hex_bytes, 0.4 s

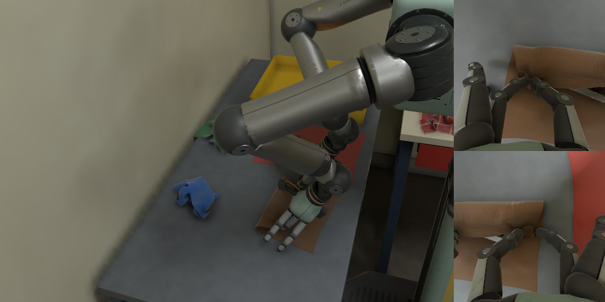R 153 964 1082, -47 87 14, 36 5 93, 22, tips 0 -20 145, 23 102 129, 0 19 146, -23 102 130. L 87 975 924, -53 83 20, 40 3 92, 0, tips 0 10 145, 23 -84 143, 0 -6 147, -23 -78 145. Base. Camera 998, -4 61 79, 100 7 0

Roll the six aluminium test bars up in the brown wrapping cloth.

84781771982B6C8849AD88007817FF80080080080088C800800800800800800800800800800FFF8007F17F58008008008008187EF800800800800800800
